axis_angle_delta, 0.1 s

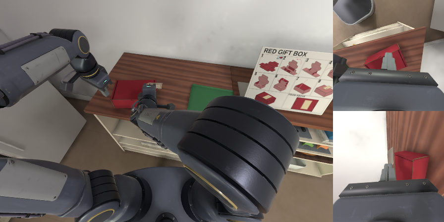R 477 65 972, 94 -4 -34, -34 2 -94, 0. L 419 255 1003, 14 0 -99, 51 86 7, 0. Base. Head 0 55. Camera 44 2 1408, 57 0 -82, 0 -100 0

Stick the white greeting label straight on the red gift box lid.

right position: 0.0 0.0 0.0; gripper: 0.0
left position: 0.0 0.0 0.0
base: 0.2 2.9 0.3
